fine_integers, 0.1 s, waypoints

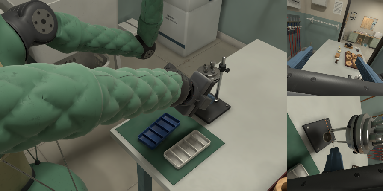R 659 303 95, 29 71 -65, 30 57 76, 0. L 539 571 392, 98 -20 -7, -20 -98 0, 110. Camera 805 -329 698, -36 63 -68, 88 48 -2
65926,30293,9538,6086,26634,12506,0,53906,57085,39209,21945,-2260,20432,11000

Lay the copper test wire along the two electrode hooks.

66416,31433,9274,6178,26599,12528,24,53862,57055,39234,21935,-2284,20454,11000
